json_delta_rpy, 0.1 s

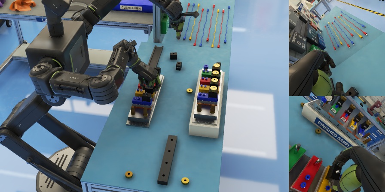R 431 -29 91, 1 -1 -100, 100 -3 1, 31, tips 14 23 124, 23 68 125, 6 69 125, -11 43 56, -22 42 51. L 508 389 131, 0 3 -100, -3 -100 -3, 24, tips 17 -20 106, 16 -74 107, 7 -44 74, -10 -40 66, -21 -39 60. Base. Camera 722 -1368 1122, -18 77 -62, 98 21 -3

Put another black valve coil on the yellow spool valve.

{"right": {"grip": 0.17, "thumb": {"thumb_x": -1.9, "thumb_y": -7.9, "thumb_z": 2.0}, "index": {"index_x": 0.8, "index_y": 4.3, "index_z": 1.0}, "middle": {"middle_x": -0.7, "middle_y": 3.0, "middle_z": 1.0}}, "left": {"position": {"x": -2.1, "y": -1.6, "z": -4.4}, "rotation": {"roll": -0.1, "pitch": 0.0, "yaw": 0.5}}}
